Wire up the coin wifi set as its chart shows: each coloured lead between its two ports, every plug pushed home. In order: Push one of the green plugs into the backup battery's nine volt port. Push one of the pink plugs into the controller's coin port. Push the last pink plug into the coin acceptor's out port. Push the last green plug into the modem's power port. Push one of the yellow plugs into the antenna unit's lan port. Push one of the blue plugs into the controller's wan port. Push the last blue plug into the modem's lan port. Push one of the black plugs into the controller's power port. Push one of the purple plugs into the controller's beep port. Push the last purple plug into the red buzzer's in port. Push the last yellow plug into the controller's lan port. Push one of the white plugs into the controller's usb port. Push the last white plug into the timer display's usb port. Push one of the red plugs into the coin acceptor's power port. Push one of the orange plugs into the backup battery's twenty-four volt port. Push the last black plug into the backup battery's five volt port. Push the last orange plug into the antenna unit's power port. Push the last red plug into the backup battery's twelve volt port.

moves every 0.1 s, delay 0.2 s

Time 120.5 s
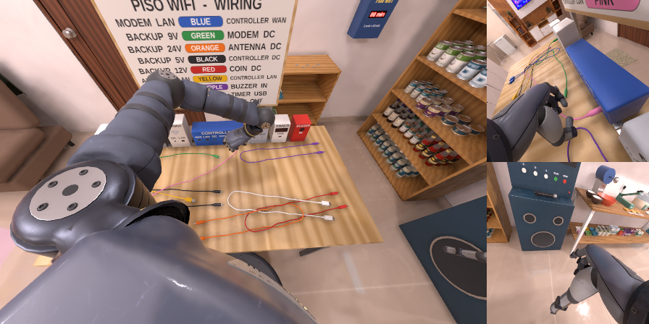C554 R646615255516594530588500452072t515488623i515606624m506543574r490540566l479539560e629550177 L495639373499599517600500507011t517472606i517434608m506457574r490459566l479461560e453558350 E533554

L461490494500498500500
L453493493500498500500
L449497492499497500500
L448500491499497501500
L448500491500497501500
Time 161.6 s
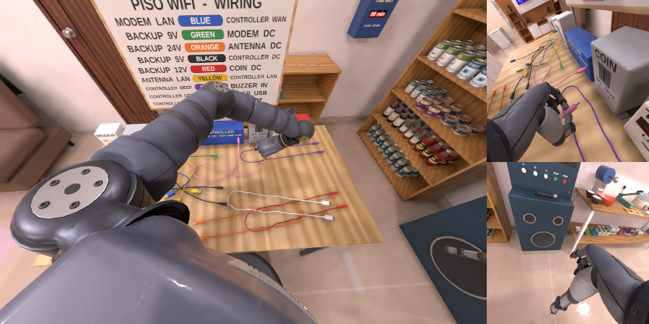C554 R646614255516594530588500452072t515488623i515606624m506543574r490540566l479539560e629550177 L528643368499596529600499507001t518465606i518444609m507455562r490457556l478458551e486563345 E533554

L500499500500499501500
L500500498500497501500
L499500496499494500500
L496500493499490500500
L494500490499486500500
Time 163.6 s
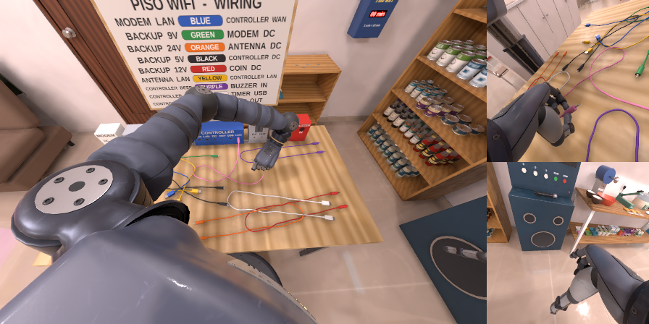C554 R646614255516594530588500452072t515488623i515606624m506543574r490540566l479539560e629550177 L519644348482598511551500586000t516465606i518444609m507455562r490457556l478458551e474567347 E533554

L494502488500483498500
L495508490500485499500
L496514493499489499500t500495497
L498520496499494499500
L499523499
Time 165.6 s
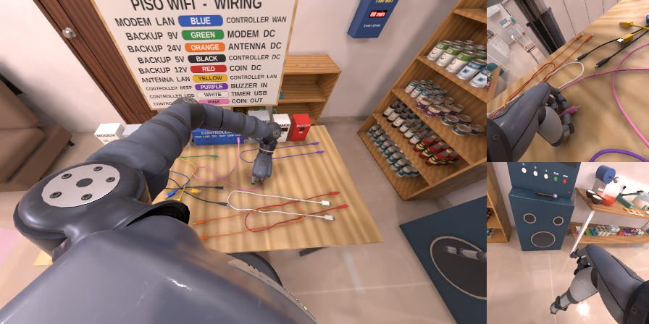C554 R646614255516594530588500452072t515488623i515606624m506543574r490540566l479539560e630550177 L515656340483598503517500598002t515465605i518442608m507455562r490457556l478458551e464575347 E533554

Lt501506501i499493500m500501505r500502504l501502503
Lt502505502m500501506r500501504l500501503
Lt502504500m500500506r500502507l501502505
Lt502502500m500500506r500500504l500501503
Lm500500506r500500503
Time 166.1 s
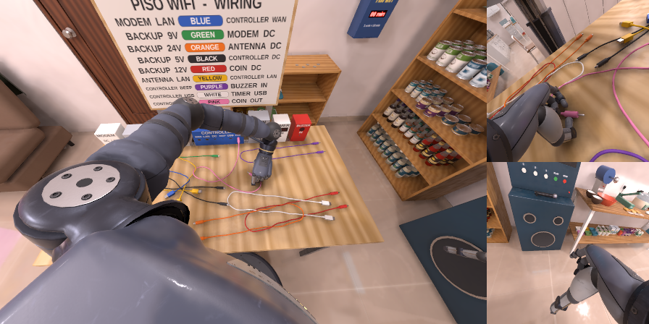C554 R646614255516594530588500452072t515488623i515606624m506543574r490540566l479539560e629550177 L515656340483598503517500598013t516473607i517435608m507456568r490459560l478460554e464575347 E533554

Lt501498500r500500502l500500502
Lt500498499i500502499r500501503l501500503
Lt500496498i501504498m500500498r500501500l501500501
Lt500499500i500500499m500500501r500500502l501500502
Li500498501
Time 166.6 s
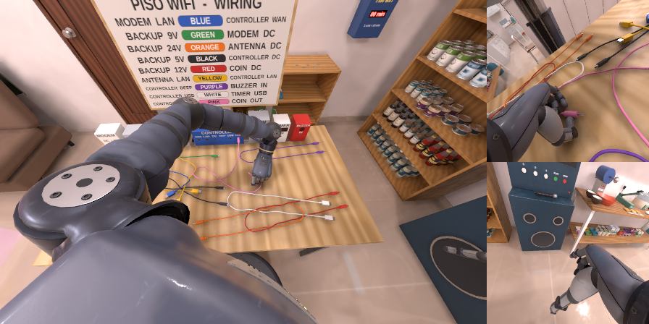C554 R646614255516594530588500452072t515488623i515606624m506543574r490540566l479539560e629550177 L515656340483598503517500598012t518472606i518435608m507456574r490460565l478461558e464575347 E533554

hold
hold
hold
L500493500
L500486500
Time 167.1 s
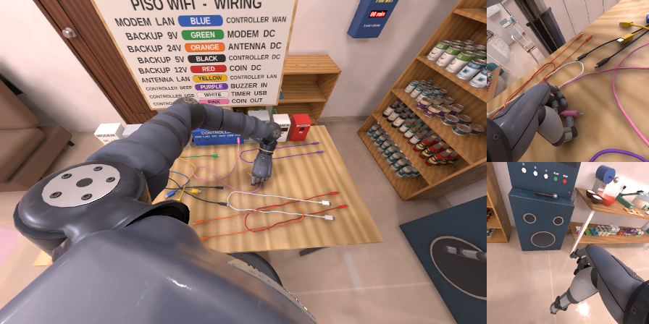C554 R646614255516594530588500452072t515488623i515606624m506543574r490540566l479539560e629550177 L515656340483598503517500598011t518472606i518434608m507456575r490459566l479461560e464575347 E533554

L504481499
L508480498
L510481498
L510484499
L507491499
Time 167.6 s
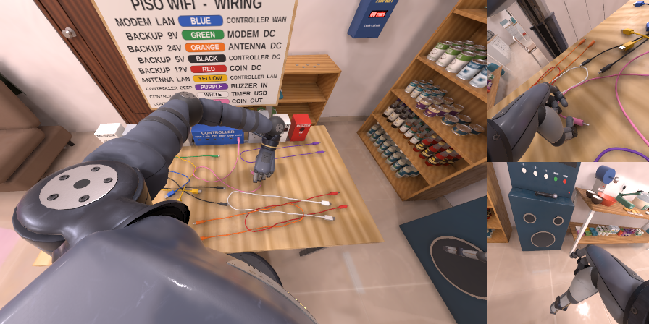C554 R646614255516594530588500452072t515488623i515606624m506543574r490540566l479539560e630550177 L517648340483598503517500598011t518472606i518434608m507456575r490459566l479461560e463571348 E533554

hold
hold
hold
hold
hold
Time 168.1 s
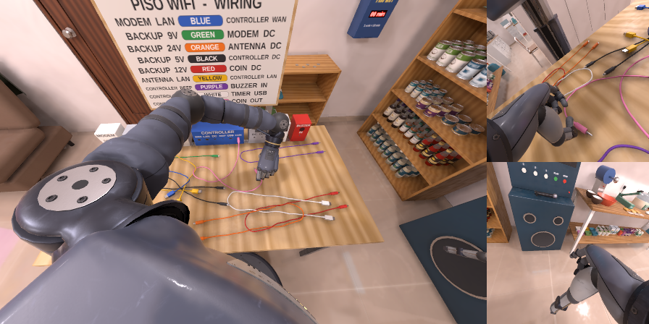C554 R646614255516594530588500452072t515488623i515606624m506543574r490540566l479539560e630550177 L519645339483598503517500598011t518472606i518434608m507456575r490459566l479461560e465570348 E533554

hold
hold
hold
hold
hold
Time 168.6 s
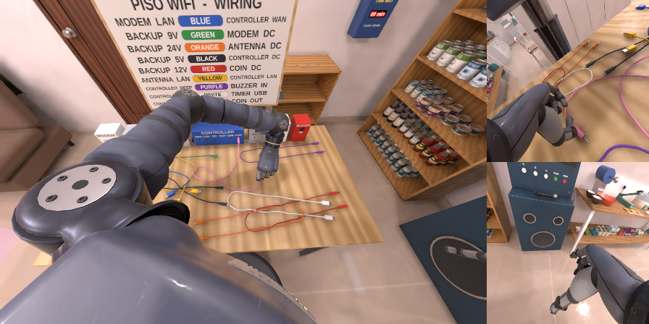C554 R646614255516594530588500452072t515488623i515606624m506543574r490540566l479539560e629550177 L519645339483598503517500598011t518472606i518434608m507456575r490459566l479461560e465570348 E533554

hold
hold
hold
hold
hold
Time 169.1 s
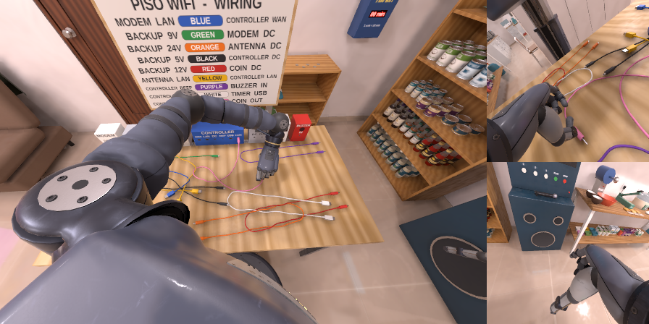C554 R646614255516594530588500452072t515488623i515606624m506543574r490540566l479539560e629550177 L519645339483598503517500598011t518472606i518434608m507456575r490459566l479461560e465570348 E533554

hold
hold
L500499500500503500500
L500499500500506500500
L500500500500511500500
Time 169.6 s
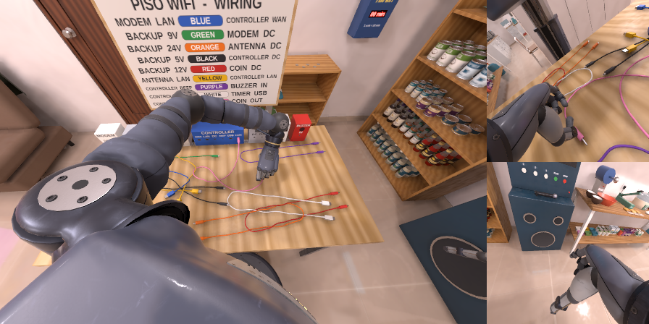C554 R646614255516594530588500452072t515488623i515606624m506543574r490540566l479539560e630550177 L519645339483598503519500598011t518472606i518434608m507456575r490459566l479461560e465570348 E533554

L501500500500515500500
L501499499500518500500
L501499499500519500500
L501500499500519500500
L501500499500519500500
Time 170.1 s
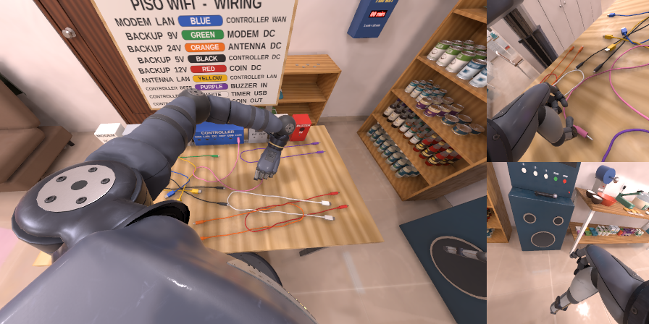C554 R646614255516594530588500452072t515488623i515606624m506543574r490540566l479539560e629550177 L520644339484598508545500589011t518472606i518434608m507456575r490459566l479461560e471569347 E533554

L500500499500519500500
L501499499500519500500
L501499500500519500500
L501499500500519500500
L501500499500519500500
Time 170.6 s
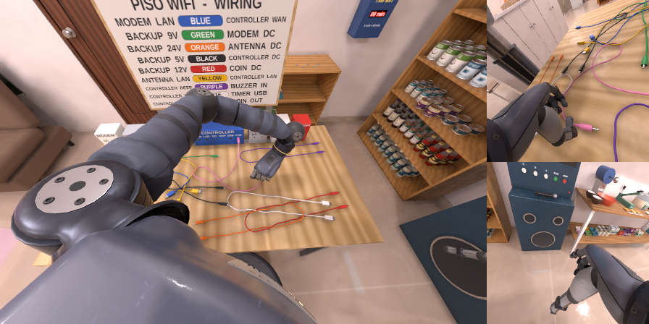C554 R646614255516594530588500452072t515488623i515606624m506543574r490540566l479539560e629550177 L520644339488599512573500569011t518472606i518434608m507456575r490459566l479461560e476568347 E533554

L501500499501519500500
L500499499500519500500e508488500
L501499500500519500500
L501499500500519500500
L500500500500518500500
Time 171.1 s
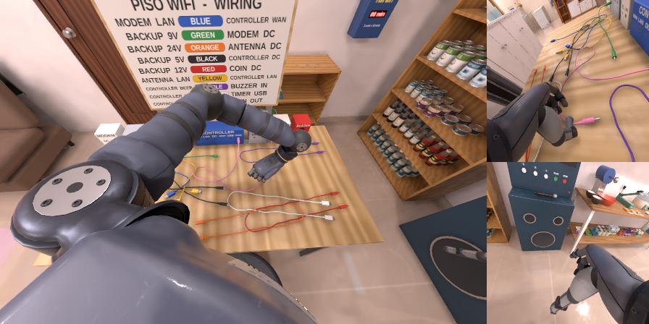C554 R646615255516594530588500452072t515488623i515606624m506543574r490540566l479539560e630550177 L521644339493599515591500542011t518472606i518434608m507456575r490459566l479461560e479566347 E533554

L500499500500518500500
L500500500500517500500
L501500500500513500500
L501500500500508500500e503494500
L500499500500504500500
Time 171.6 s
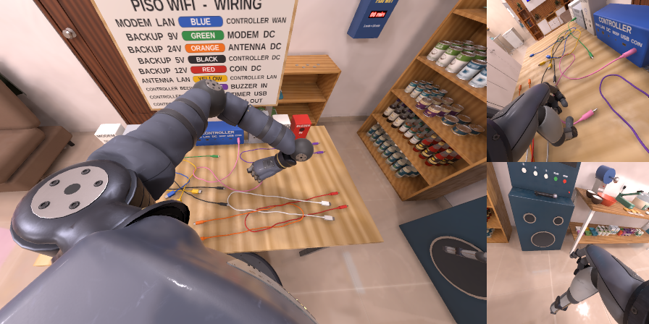C554 R646615255516594530588500452072t515488623i515606624m506543574r490540566l479539560e630550177 L521644339498599517599500511011t518472606i518434608m507456575r490459566l479461560e481562346 E533554

hold
hold
hold
hold
L501506504500495500500
L502513509500490500500
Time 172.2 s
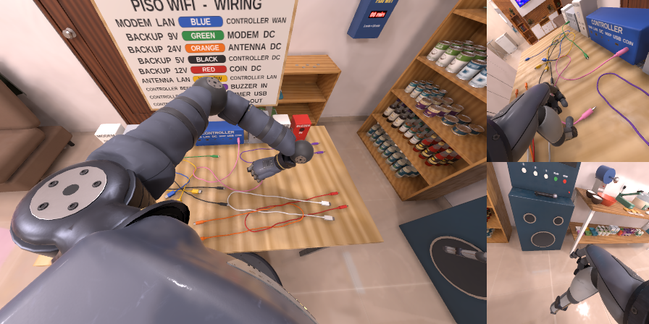C554 R646615255516594530588500452072t515488623i515606624m506543574r490540566l479539560e630550177 L522644339499599517600500505011t518472606i518434608m507456575r490459566l479461560e482561346 E533554

L502518513500487500500
L502520514500487500500
L502519510500491500500
L501516504500495500500
L500513501
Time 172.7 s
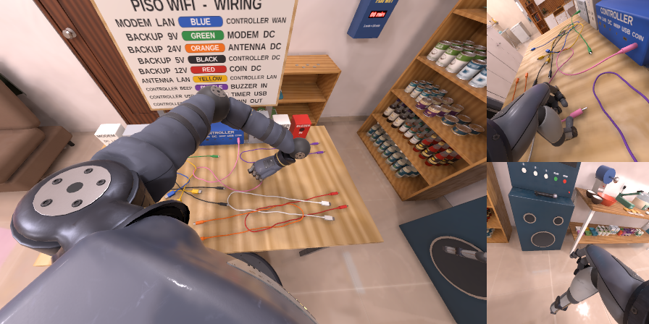C554 R646615255516594530588500452072t515488623i515606624m506543574r490540566l479539560e630550177 L523653345495599516597500525011t518472606i518434608m507456575r490459566l479461560e484567345 E533554

L500510500
L500506500
hold
hold
hold
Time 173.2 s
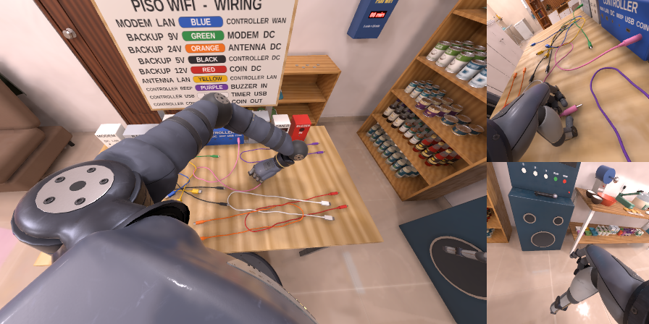C554 R646615256516594530588500452072t515488623i515606624m506543574r490540566l479539560e630550178 L523657346495599517596500527011t518472606i518434608m507456575r490459566l479461560e485570344 E533554

Lt500495500i500505500
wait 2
Li500504501
Li500504501
Lt499499501i500504501
Lt499497501i500504501
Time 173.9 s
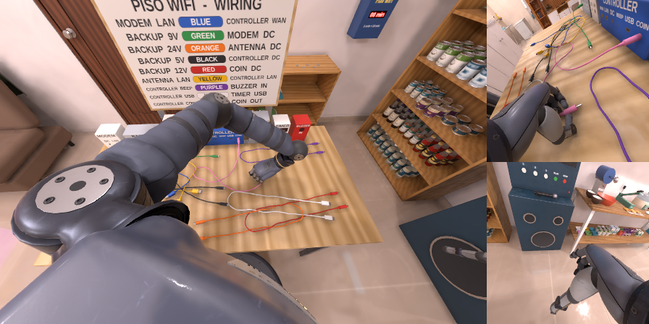C554 R646615256516594530588500452072t515488623i515606624m506543574r490540566l479539560e630550178 L523657346495599516596500527004t518467605i518439607m507456575r490459566l479461560e485570344 E533554

Lt499502501i500502501
Lt500499499i500502499m500500499r500500499l500500499
Lt501496498i501504497m500500497r500500497l500500497
L500503500t501493497i501506497
Lm500500497r500500497l501500497
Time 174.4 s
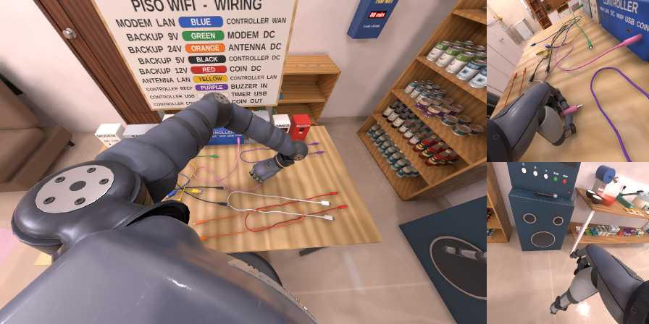C554 R646615256516594530588500452072t515488623i515606624m506543574r490540566l479539560e630550178 L523657346495599516596500527002t518467606i518443608m507456574r490459566l479461559e485570344 E533554

Lt500493498i501506498m500500497r500500497l501499498
Lm500500497l501499498
Li501506498m500500497r500500497l500500498
hold
Lm500500497r500499497l500500498
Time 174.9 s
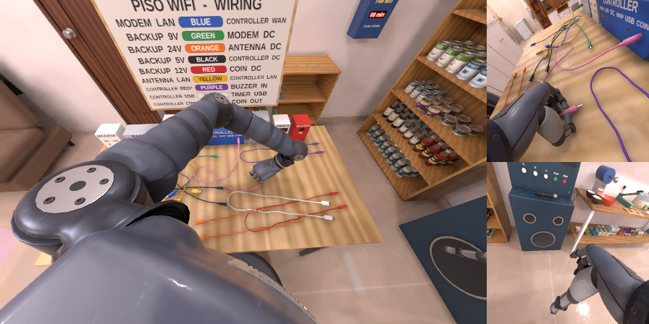C554 R646615256516594530588500452072t515488623i515606624m506543574r490540566l479539560e630550178 L523657346495599516596500527000t518465605i519443607m507456569r490459561l479460555e485570344 E533554

L499500500t501490496i502509496m500500497r500499497l500499498
L500497500t501490495i502510495m500500497
L500490501500501500500t501489495i502511495m500500497r500499498l500499498
L501481503501502500500t501492497i501508496m500499498
L504477509502504500500t501496499i500505498r500499499l500499499
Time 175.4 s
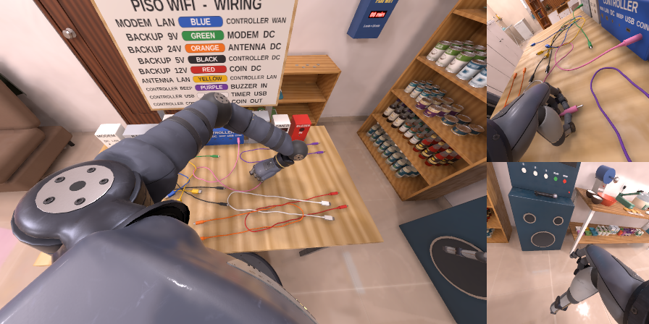C554 R646615255516594530588500452072t515488623i515606624m506543574r490540566l479539560e629550177 L523656345495599516596500526000t518464605i519444607m507456565r490459557l478459552e484569344 E533554

L507477517504508501500t501495498r500499499
L510481525506511501500
L512487531507512501500i500505497
L510493532506510501500
L505497530504507501500t501494497
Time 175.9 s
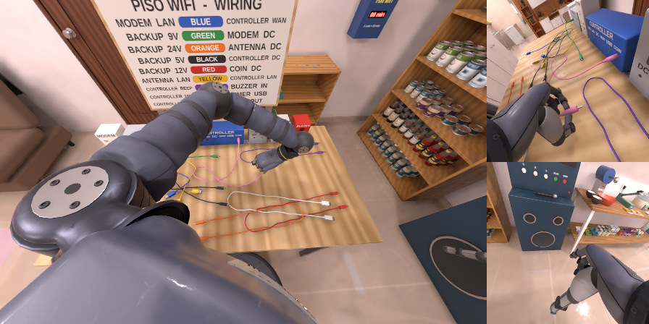C554 R646615255516594530588500452072t515488623i515606624m506543574r490540566l479539560e630550177 L526645354497597523599499513001t517465606i519444608m507455563r490457556l478458551e486562345 E533554

L502498525502504500500
L500499517
L500500509t501495498
L500500504
hold
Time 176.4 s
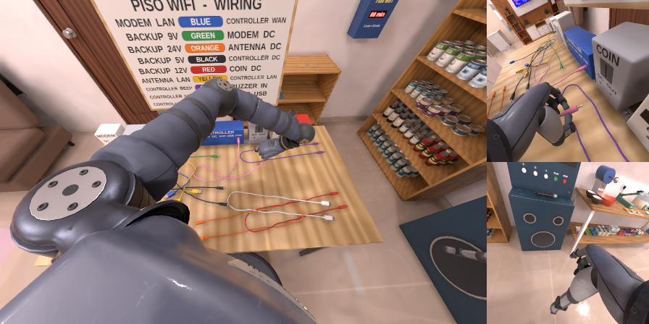C554 R646615255516594530588500452072t515488623i515606624m506543574r490540566l479539560e630550177 L529644366499596528600500504001t518465606i519443608m507455563r490457556l478458551e488561344 E533554

L500500500501500500500
hold
hold
L499501506498499500500
L499503513496497500500
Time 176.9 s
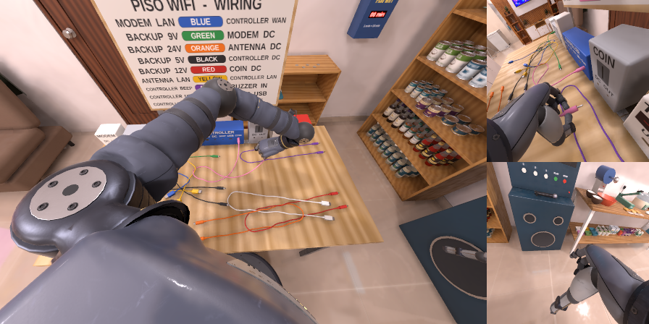C554 R646615255516594530588500452072t515488623i515606624m506543574r490540566l479539560e630550177 L529644368499596529600500504001t518465606i519444608m507455563r490457556l478458551e488561344 E533554

L499505519494496499500
L499506522493496499500
L498505522494496499500t501494497
L499503518495497499500t501493497i501507496
L499501513t502492496i502508495
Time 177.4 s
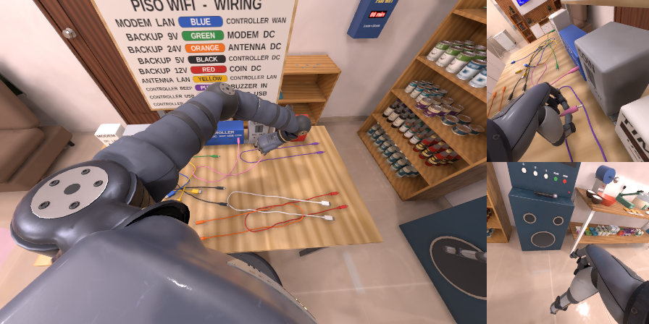C554 R646615255516594530588500452072t515488623i515606624m506543574r490540566l479539560e630550177 L528646376498598520599500510001t518465606i519444608m507455563r490457556l478458551e490564343 E533554

L499500510500499500500t502490496i502509495
L500500507t501494497i501505497
L500500505t501495498
L500500504
L499500503
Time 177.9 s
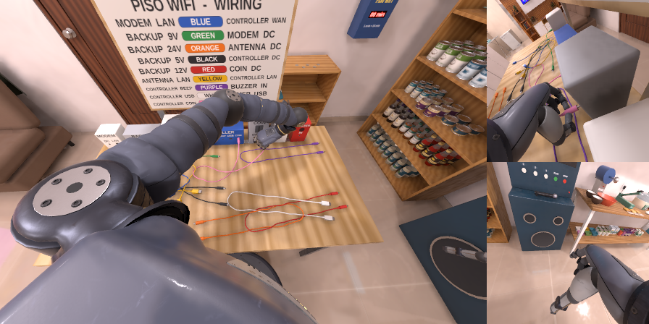C554 R646615255516594530588500452072t515488623i515606624m506543574r490540566l479539560e630550177 L528647382498599517599500513000t518465606i519443608m507455563r490457556l478458551e493566341 E533554

L499500502
hold
hold
Lt501493496i501507496
Lt502488494i502511493r500500501l501500501
L500499501t502484491i503515490
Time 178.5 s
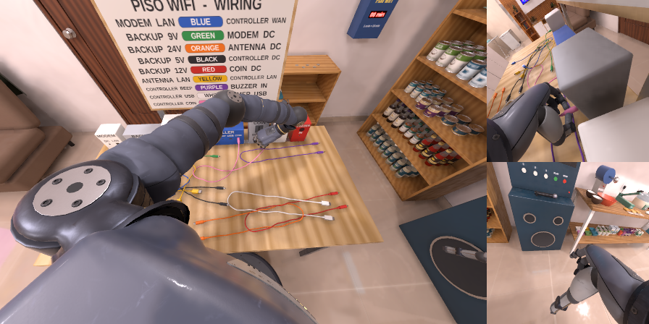C554 R646615255516594530588500452072t515488623i515606624m506543574r490540566l479539560e630550177 L528647383498599517599500513001t518465606i519443608m507455563r490457556l478458551e493566341 E533554

L500499503t502486493i503513492r499500500
L501499505t502485492i503514491
L501500507t503483491i504516490l500500499
L500500508t503482489i504518488
L500500508
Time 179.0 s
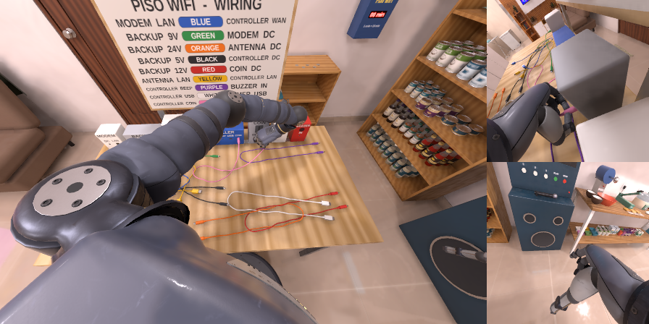C554 R646615256516594530588500452072t515488623i515606624m506543574r490540566l479539560e630550178 L528647383498599517599500513000t518464606i519444607m507455563r490457556l478458551e494567341 E533554

L500500509
L500500511
L499500513
L499500513
hold
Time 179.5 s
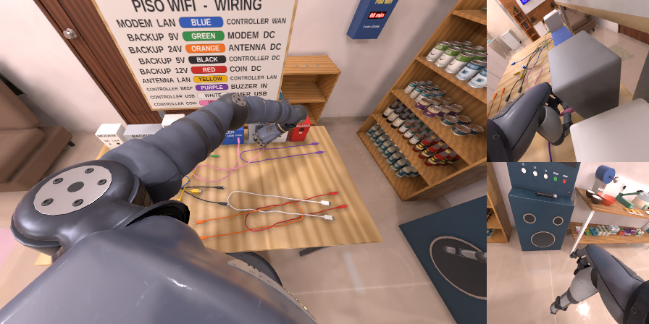C554 R646615256516594530588500452072t515488623i515606624m506543574r490540566l479539560e630550178 L529647386498599516599500513000t515463605i518443608m507455563r489457556l478458551e497568340 E533554

hold
hold
L501499510
L502499510
L503499510
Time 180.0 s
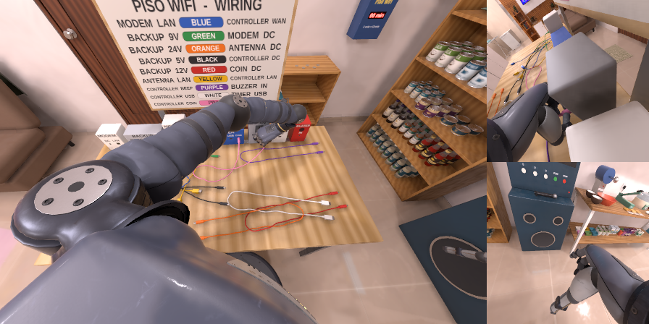C554 R646615256516594530588500452072t515488623i515606624m506543574r490540566l479539560e630550178 L529647387498599517599500513000t514462605i518443608m507455563r489457556l478458551e497568340 E533554

L504499509
R501501502 L504499509500501500500
L504500509
L502500509
hold
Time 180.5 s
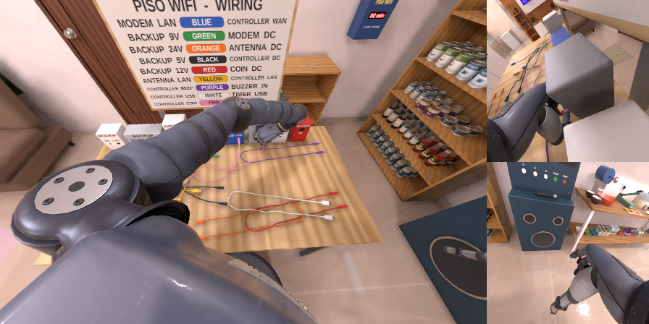C554 R646615256517594530588500452072t515488623i515606624m506543574r490540566l479539560e630550178 L530647387498599517599500513000t515461605i518441608m507455563r489457556l478458551e499569339 E533554

L501499508
hold
hold
L501498508
R501501503 L500498508
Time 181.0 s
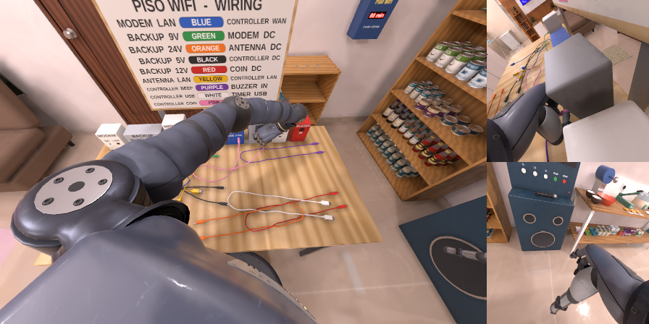C554 R646615256517594530588500452072t515488623i515606624m506543574r490540566l479539560e630550178 L529647387498599517599500513000t515461605i518442608m507455563r489457556l478458551e498569339 E533554

L499498508
L498500508
L499501508
L500501508
L502500505
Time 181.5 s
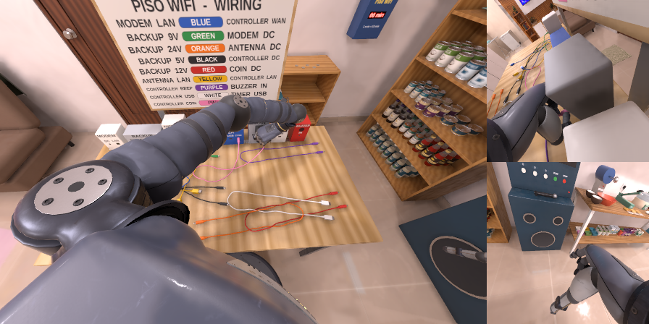C554 R646615256516594530588500452072t515488623i515606624m506543574r490540566l479539560e630550178 L528647388498599517599500513000t515462605i518442608m507455563r489457556l478458551e497568340 E533554

L503499505
L502499505
L501499505
hold
hold
